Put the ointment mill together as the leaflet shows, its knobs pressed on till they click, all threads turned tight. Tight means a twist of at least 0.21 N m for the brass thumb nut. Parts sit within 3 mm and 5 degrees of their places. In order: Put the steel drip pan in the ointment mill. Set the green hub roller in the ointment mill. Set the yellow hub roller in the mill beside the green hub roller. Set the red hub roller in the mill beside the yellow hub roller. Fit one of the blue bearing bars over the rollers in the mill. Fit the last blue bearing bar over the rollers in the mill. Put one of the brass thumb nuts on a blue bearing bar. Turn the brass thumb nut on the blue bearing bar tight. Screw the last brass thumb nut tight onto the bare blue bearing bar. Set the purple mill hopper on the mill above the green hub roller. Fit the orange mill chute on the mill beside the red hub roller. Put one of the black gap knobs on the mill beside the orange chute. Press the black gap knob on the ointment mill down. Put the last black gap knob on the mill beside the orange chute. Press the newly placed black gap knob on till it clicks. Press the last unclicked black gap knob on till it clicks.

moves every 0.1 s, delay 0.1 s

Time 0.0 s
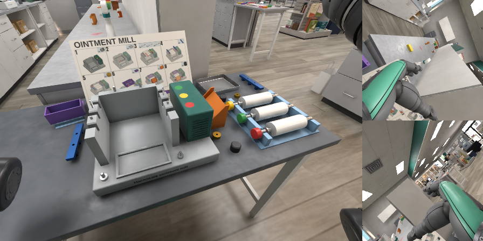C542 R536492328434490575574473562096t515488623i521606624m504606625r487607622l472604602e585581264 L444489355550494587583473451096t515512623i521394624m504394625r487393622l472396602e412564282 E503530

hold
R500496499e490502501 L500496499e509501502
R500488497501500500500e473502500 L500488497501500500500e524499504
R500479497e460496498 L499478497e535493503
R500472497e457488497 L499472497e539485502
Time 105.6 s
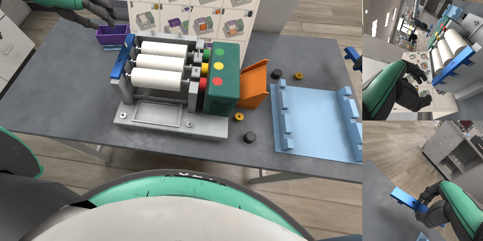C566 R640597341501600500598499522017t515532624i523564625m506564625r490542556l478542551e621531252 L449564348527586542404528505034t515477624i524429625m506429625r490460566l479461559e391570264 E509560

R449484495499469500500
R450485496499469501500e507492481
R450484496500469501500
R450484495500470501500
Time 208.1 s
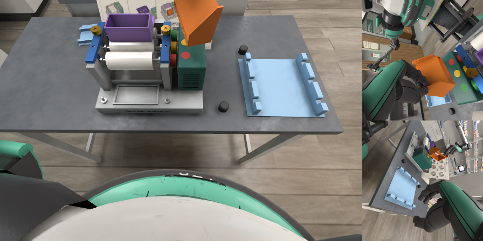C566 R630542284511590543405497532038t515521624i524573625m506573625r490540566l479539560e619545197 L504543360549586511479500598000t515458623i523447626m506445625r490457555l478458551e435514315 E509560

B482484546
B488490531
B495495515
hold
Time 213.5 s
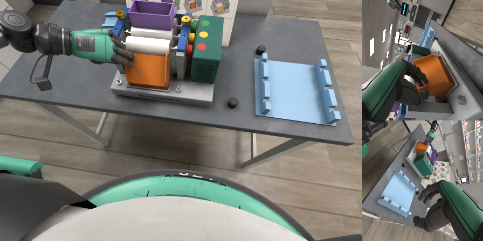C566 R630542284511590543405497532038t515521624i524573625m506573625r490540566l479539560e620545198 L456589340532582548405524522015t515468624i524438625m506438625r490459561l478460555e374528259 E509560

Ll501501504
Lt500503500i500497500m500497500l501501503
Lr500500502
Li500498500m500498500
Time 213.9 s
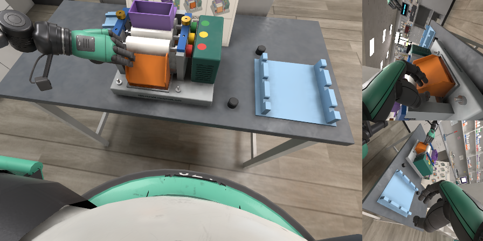C566 R630542284511590543405497532038t515521624i524573625m506573625r490540566l479539560e620545198 L456589340532581548405524522021t515471624i524435625m506435625r490461564l479461559e374528259 E509560

Lr500499501
Lr500499501
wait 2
L496489494
L493477488t500502500i500499500m500499500
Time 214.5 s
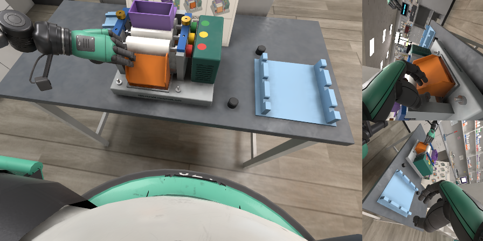C566 R630542284511590543405497532038t515521624i524573625m506573625r490540566l479539560e620545198 L455587339532582548406524522022t515471624i524435625m506434625r490460566l479461559e373528257 E509560

L495462487
L504456489499501501500t501503500i500497500m500498500
L525466491498503504500i500498500m500498500
L547483490497504506500t500503500i500497500m500497500
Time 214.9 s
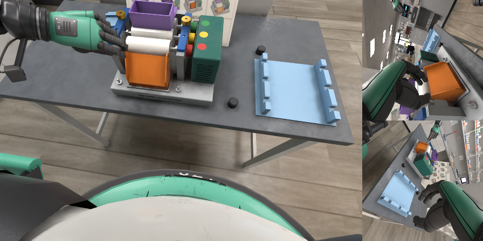C566 R630542284511590543405497532038t515521624i524573625m506573625r490540566l479539560e620545199 L458572335531583547405522523027t515474624i524432625m506433625r490460566l479461559e373526253 E509560

L560496489497504506500
L562502489497504506500t500503500i500497500m500497500e514498549
L562504488496504506500
L561505488497505506500t500503500i500497500m500497500
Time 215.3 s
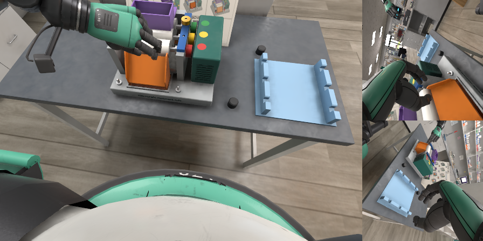C566 R630542284511590543405497532038t515521624i524573625m506573625r490540566l479539560e620545198 L482572330526587542405515528033t515477624i524429625m506429625r490460566l479461559e379526272 E509560

L561510488497504506500
L560515489497504505500t500503500i500498500m500498500e541494554
L558520489496504505500e548494551
L556524489497504505500t500503500i500498500m500498500
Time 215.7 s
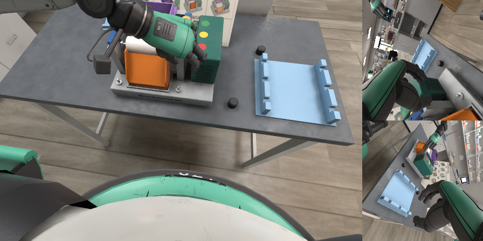C566 R630542284511590543405497532038t515521624i524573625m506573625r490540566l479539560e620545198 L507578325521591536406509534038t515480624i524427625m506427625r490460566l479461559e395524294 E509560

L555528490497504506500i500498500m500498500
L554531490497504505500t500502500i500497500m500497500
L551535491497503505500t500502500e558510528
L547538492498503504500i500498500m500498500e555512521
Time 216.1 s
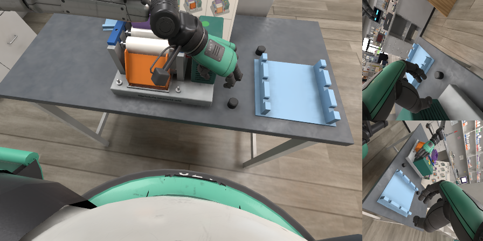C566 R630542284511590543405497532038t515521624i524573625m506573625r490540566l479539560e620545198 L529590320516594531408503539043t515482624i524424625m506424625r490460566l479461559e418526309 E509560

L538534493498503503500
L527527495498502502500
L514515498
L505506499500500500500
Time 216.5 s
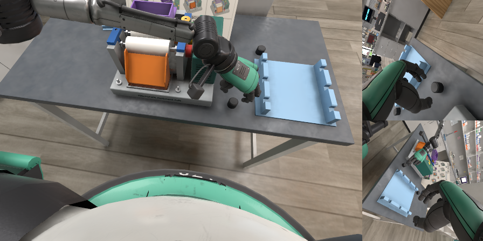C566 R630542284511590543405497532038t515521624i524573625m506573625r490540566l479539560e620545198 L541601318513595528409500541045t515483624i524423625m506423625r490460566l479461559e433531313 E509560

hold
hold
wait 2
L499500501
hold
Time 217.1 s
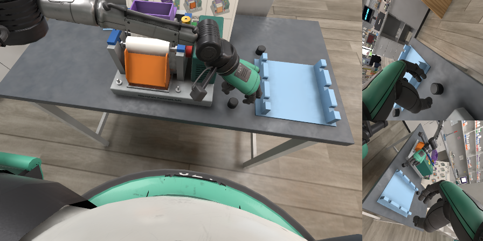C566 R630542284511590543405497532038t515521624i524573625m506573625r490540566l479539560e620545198 L541601318513595529409500541045t515483624i524423625m506423625r490460566l479461559e433531313 E509560

L499500501
hold
hold
hold
L501508500
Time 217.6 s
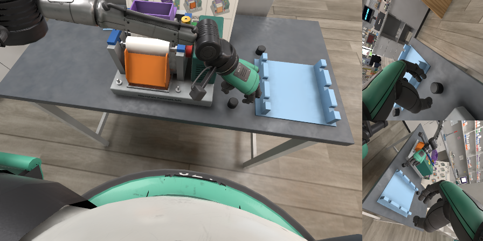C566 R630542284511590543405497532038t515521624i524573625m506573625r490540566l479539560e620545198 L541602318513595529409500541045t515483624i524423625m506423625r490460566l479461559e433531313 E509560

L502516500
L502521500
L502521500500500501500
L501518500
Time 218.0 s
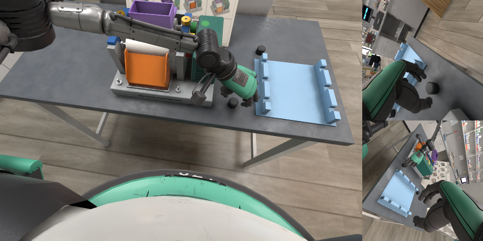C566 R630542284511590543405497532038t515521624i524573625m506573625r490540566l479539560e620545198 L542609318512595528409500541045t515483624i524423625m506423625r490460566l479461559e435535313 E509560

L501514501
L500508501
L500503500
hold
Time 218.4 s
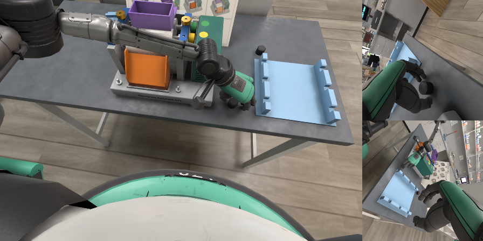C566 R630542284511590543405497532038t515521624i524573625m506573625r490540566l479539560e620545198 L542613319512595529409499541045t515483624i524423625m506423625r490460566l479461559e436538312 E509560

Lt500497500i500503500m500503500
Lt500495500i500505500m500505500
Li500505500m500505500
Lt500496500i500505500m500505500
Lt500497500i500505500m500505500
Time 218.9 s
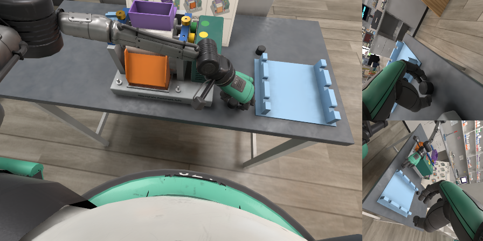C566 R630542284511590543405497532038t515521624i524573625m506573625r490540566l479539560e620545198 L542613319512595529409499541035t515478624i524429625m506428625r490460566l479461559e436537312 E509560

Lt500497500i500505500m500505500
Lt500497500i500505500m500505500
Lt500497500i500505500m500505500
Lt500501500i500506500m500505500
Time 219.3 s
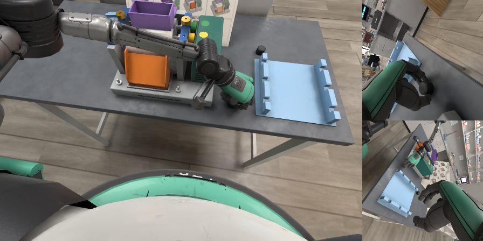C566 R630542284511590543405497532038t515521624i524573625m506573625r490540566l479539560e620545198 L542613319512595529409499541027t515476624i524434626m506434626r490460566l479461559e436537312 E509560

Lt501492499i499504499m500503499r500500499
Lt502482496i499506498m500505497r500500497l500500498
Lt503474493i499508497m499508496l501500497
Lt502477493i499510497r500500497
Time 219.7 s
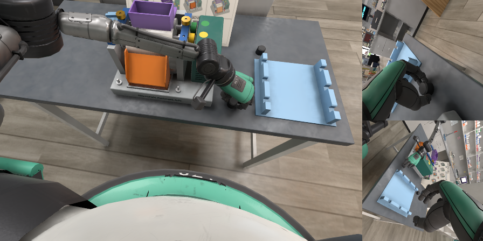C566 R630542284511590543405497532038t515521624i524573625m506573625r490540566l479539560e620545198 L542613319512595529409499541024t515474624i524435626m506435625r490460564l479461558e436537312 E509560

Lt502477493i498513496m499512496r500500497l501499497
Lr500500497
Lr500500497l500500498
Lr500500497l500500498
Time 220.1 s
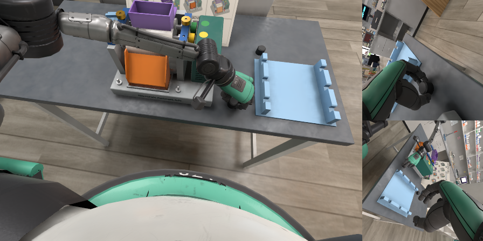C566 R630542284511590543405497532038t515521624i524573625m506573625r490540566l479539560e620545198 L542613319512595529409499541024t515474624i524435626m506436625r490460560l479460555e436537312 E509560

L499497500
L497485500499501500500r500499498l500499498e495490501
L492471501e487484500
L478461504500502500500e474479497
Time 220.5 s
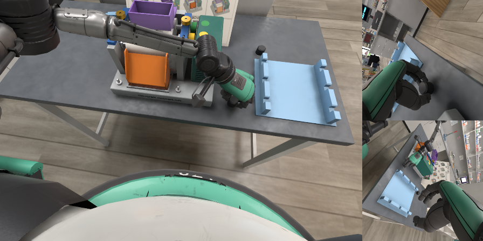C566 R630542284511590543405497532038t515521624i524573625m506573625r490540566l479539560e620545198 L541607319512595528409500542024t515474624i524435626m506436625r490459558l479460552e434534312 E509560

L464458506501503500500r499499499l500499499e462478493
L455458507500504500500e454481488
L452460508500504500500e452486483
L450463509500504500500r500499499e453489479
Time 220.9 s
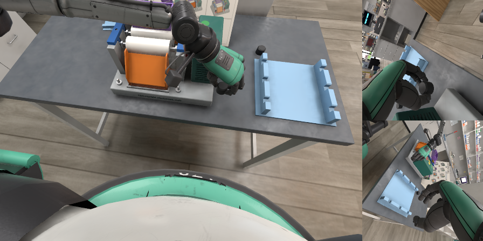C566 R630542284511590543405497532038t515521624i524573625m506573625r490540566l479539560e620545198 L525590322514595528411500546024t515474624i524435626m506436625r490459557l478459551e416527308 E509560

L447468509500504501500e453492475
L445472509499505501500e455496472
L443474510499505501500e458497469
L441479510500505500500e462499467
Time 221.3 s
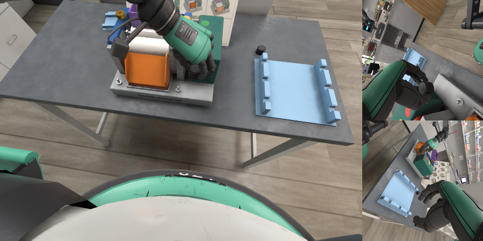C566 R630542284511590543405497532038t515521624i524573625m506573625r490540566l479539560e620545198 L503578325516595527414500551024t515474624i524435626m506436625r490458556l478459551e398524297 E509560

L440485511500505500500e467500467
L439492511500505501500e471502467
L438495511500505501500e475502468
L437499511499505501500e478502469
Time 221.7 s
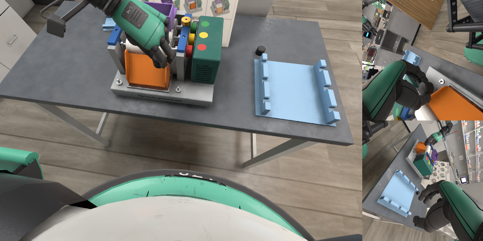C566 R630542284511590543405497532038t515521624i524573625m506573625r490540566l479539560e620545198 L478574330518595527418499557024t515474624i524435626m506436625r490458556l478459551e385525283 E509560

L437501511499505501500
L438503512500504501500
L442512510500504501500
L457530508500503500500
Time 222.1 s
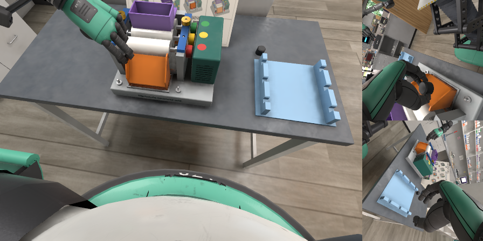C566 R630542284511590543405497532038t515521624i524573625m506573625r490540566l479539560e620545198 L453576334519595525422499562024t515474624i524435626m506436625r490458556l478459551e379526273 E509560

L475546505
L489548502499501501500
L496538501
L500521500
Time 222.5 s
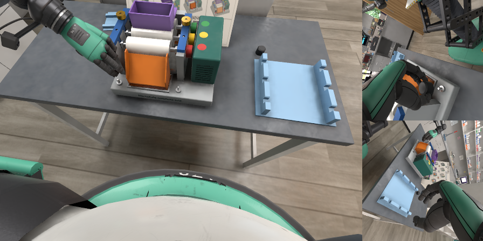C566 R630542284511590543405497532038t515521624i524573625m506573625r490540566l479539560e620545198 L446593336519595524423499564024t515474624i524435626m506436625r490458556l478459551e379529273 E509560

hold
hold
hold
hold
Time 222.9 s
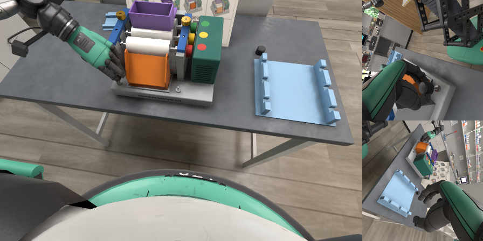C566 R630542284511590543405497532038t515521624i524573625m506573625r490540566l479539560e620545198 L447595335519595524423499564024t515474624i524435626m506436625r490458556l478459551e379530273 E509560

hold
L499503500501500500500
L498506499502499500500
L498505498
L499502499
L500503500
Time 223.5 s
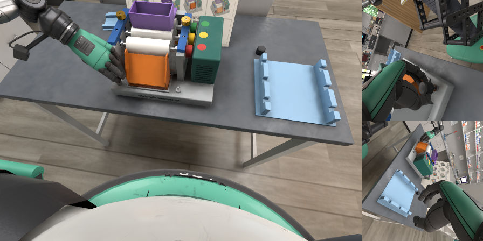C566 R630542284511590543405497532038t515521624i524573625m506573625r490540566l479539560e620545198 L446597335518595526422498563024t515474624i524435626m506436625r490458556l478459551e379530272 E509560

L501505500
L501507500
L500507500
hold
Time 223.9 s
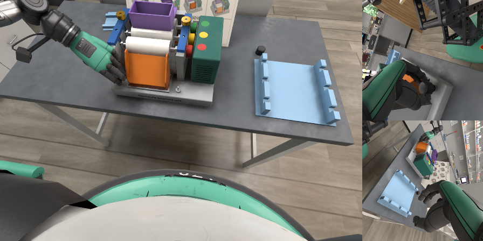C566 R630542284511590543405497532038t515521624i524573625m506573625r490540566l479539560e620545198 L446599335518595526422498563024t515474624i524435626m506436625r490458556l478459551e379530272 E509560

hold
hold
hold
L500502500
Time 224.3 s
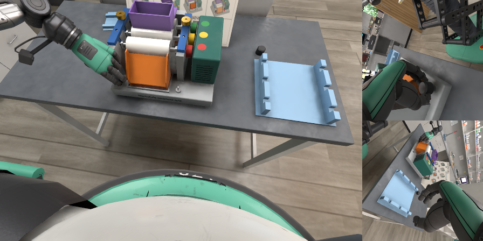C566 R630542284511590543405497532038t515521624i524573625m506573625r490540566l479539560e620545198 L446600335518595526422498563024t515474624i524435626m506436625r490458556l478459551e379531272 E509560

L500505501t501483495i498510497m500508497r500499500
Lt500494499i499503499m500503499
Lt500501500i500499500m500499500r500501500
Lt500501500i500499500m500499500r500501500
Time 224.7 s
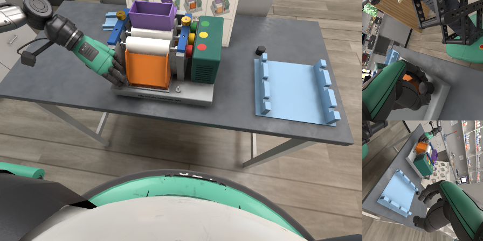C566 R630542284511590543405497532038t515521624i524573625m506573625r490540566l479539560e620545198 L446601335518595526422498563027t515476624i524434626m506434626r490458556l478459551e379531273 E509560

Lt500501500i500498500m500498500
Lt500501500i500499500
Lt500502500i500498500m500497500
Lt500503500i500497500m500496500
Lt500502500i500498500
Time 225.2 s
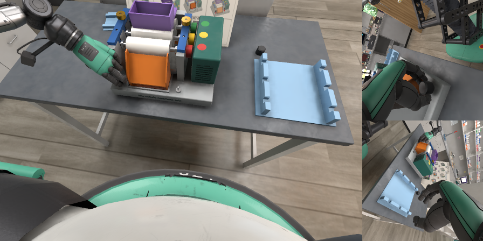C566 R630542284511590543405497532038t515521624i524573625m506573625r490540566l479539560e620545198 L446601335518595526422498563031t515478624i524431626m506432625r490458556l478459551e379531273 E509560

Lm499496500
L500498500i500498500m499496500r500500501l500500501
L500492500m500496500r500500503
L501486499m500496500r500501503l501502505
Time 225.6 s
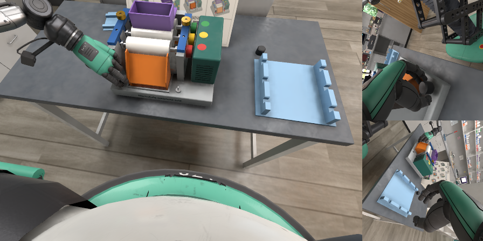C566 R630542284511590543405497532038t515521624i524573625m506573625r490540566l479539560e620545198 L446601335518595526422498563035t515478624i524429626m505429625r490458557l478459552e379531273 E509560

L503484497m501497500r500501507l500501503
L506487494t500501500i500499500m501497500l501503504
L509493490m501499500l501502503
L512499488r500500502l501501503
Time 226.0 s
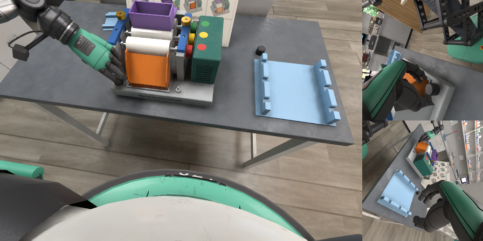C566 R630542284511590543405497532038t515521624i524573625m506573625r490540566l479539560e620545198 L448595333518595526422498563036t515479624i524427626m506430624r490460564l479462557e378530271 E509560

L510505490m500495502r500500502
L507509494m500490503
L505511497m500485505l500499501
L505512498t501500500m500482505e502499505
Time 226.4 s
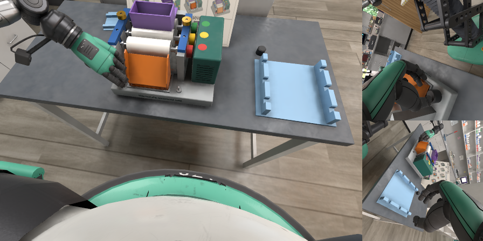C566 R630542284511590543405497532038t515521624i524573625m506573625r490540566l479539560e621545199 L450596331518595527422497562032t514480624i524427626m506438621r490460566l479462558e378530270 E509560

L505515499m500479505
L505517500t504499500m500478505
L502517501t505495500m500501500
Lt505493501m500508499
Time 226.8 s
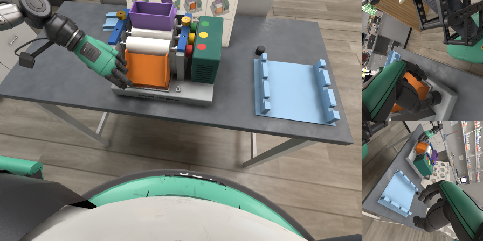C566 R630542284511590543405497532038t515521624i524573625m506573625r490540566l479539560e620546200 L450597332517594529422495562049t512486624i524427626m506417627r490460566l479461559e378529272 E509560

L500516502t506491501m500509499
Lt507490501
L501514502t508489501
L501507502
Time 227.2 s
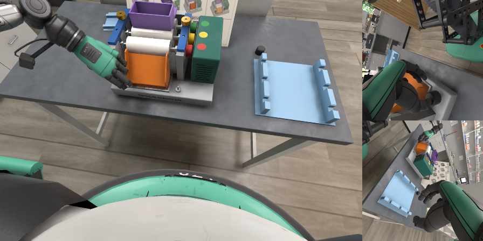C566 R630542284511590543405497532038t515521624i524573625m506573625r490540566l479539560e620546199 L450597332516594530422494562043t511484624i524427626m506426626r490460566l479461559e378529271 E509560

L501498501t509488500
L501490501t509488499
L501486500t507490499
L501488500t500500499
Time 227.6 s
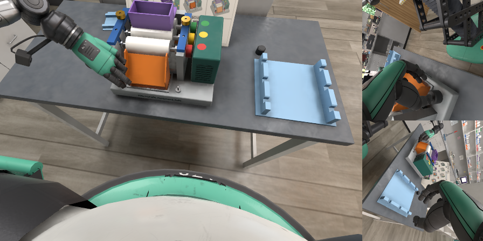C566 R630542284511590543405497532038t515521624i524573625m506573625r490540566l479539560e620545198 L450594331518595527422497563032t520473624i524427626m506426626r490460566l479461559e378528270 E509560

Lt495506500
L500499499t495507500
hold
R499502503 L499498500
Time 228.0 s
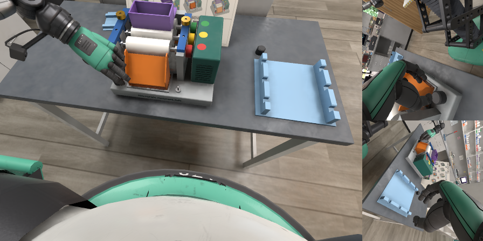C566 R630542284511590543405497532038t515521624i524573625m506573625r490540566l479539560e620545199 L450592331518595526422498563036t516478624i524427626m506426626r490460566l479461559e378528270 E509560

R493508512499501500500 L500486500t499501500
R486515523499503500500t500499500 L499470501
R481521533499504500500 L492458504500496498500
R478524539499504501500i500501500m500501500 L483455510501490496500
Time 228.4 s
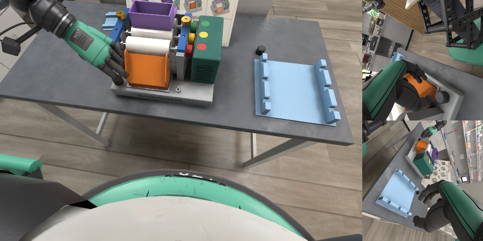C566 R626546291512590541406497534038t515520624i524573625m506573625r490540566l479539560e621544199 L450584331519595526422498563038t515479624i524427626m506426626r490460566l479461559e377527268 E509560

R475526543498505501500 L472467517501482494500
R473527545498505500500t500499500e508485517 L463481523502475492500
R473528547499505500500 L457493526502472490500
R474528547500506500500i500501500m500501500 L456496526503472490500
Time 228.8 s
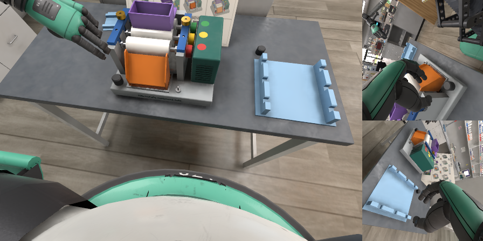C566 R616557308514592537408498540040t515520624i524574625m506574625r490540566l479539560e625537207 L438572339519592534408505539038t515479624i524427626m506426626r490460566l479461559e373526258 E509560

R474529546499506501500 L457497526503472490500
R474529546499505501500t500499500 L459496526503472490500
R474529547499505501500e503471543 L464497522503476491500e497504484
R474529547499505500500t500499500i500501500m500501500 L471498518502481493500
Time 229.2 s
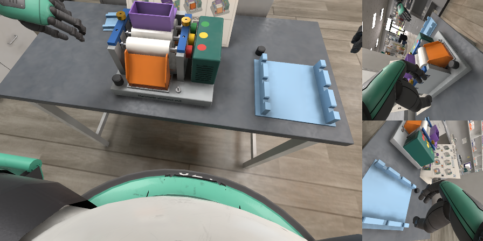C566 R606569327516593534412498547041t515519624i524575625m506575625r490540566l479539560e627524221 L420571350517588544402519502038t515479624i524427626m506426626r490460566l479461559e372526250 E509560

R473529547499505500500 L483499511501489496500
R473527547499505501500t500499500e491487553 L493498504501495499500e499499498
R474528546499506501500e487494555
R474529546499506501500t500499500i500501500m500501500e482497555 L501500499e499499499
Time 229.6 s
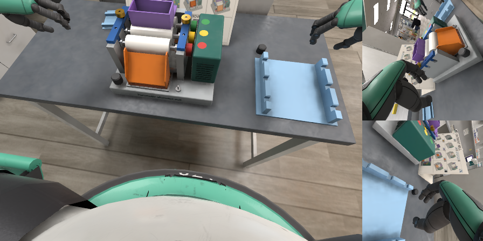C567 R595580345517594530415499553043t515518624i524576625m506576625r490540566l479539560e624516243 L414569353515587548404524488038t515479624i524427626m506426626r490460566l479461559e372525248 E509560

R473527548500505500500t500499500 Le499500501
R473528547500505500500t500499500
R475526545500505500500
R477524541499505501500t500499500i500501500
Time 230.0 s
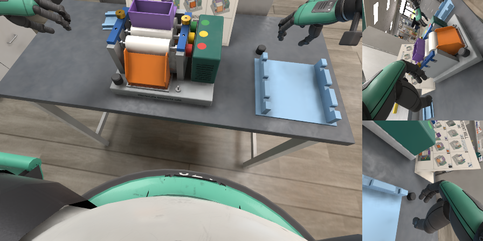C566 R585592364519595526420500559045t515517624i524577625m506577625r490540566l479539560e614518265 L414569353515586548403523488038t515479624i524427626m506426626r490460566l479461559e372526248 E509560

R480521535499504501500
R483517529500503500500
R490510518501502500500
hold
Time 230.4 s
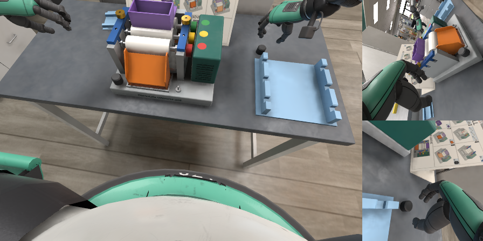C566 R578601377520595523423500563046t515517624i524577625m506577625r490540566l479539560e604524276 L414569353515586548403523488038t515479624i524427626m506426626r490460566l479461559e372526248 E509560

hold
hold
hold
hold
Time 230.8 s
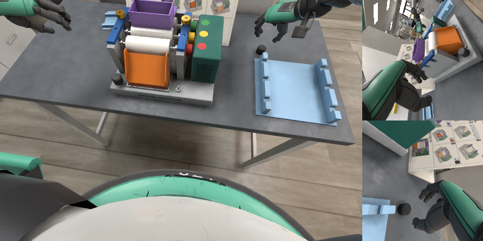C566 R577601378519595524423500564046t515517624i524577625m506577625r490540566l479539560e604524276 L414569353515586548403523488038t515479624i524427626m506426626r490460566l479461559e372526248 E509560

R499508497
R498517494e499502500
R499524494e497507503
R500523498500500499500e496511503
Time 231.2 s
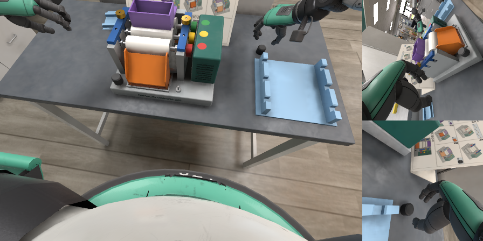C566 R577606376519595524423500564046t515517624i524577625m506577625r490540566l479539560e603525277 L414570353515586548403523488038t515479624i524427626m506426626r490460566l479461559e372526248 E509560

R500522499e496514504
R500516501
R501509501
hold
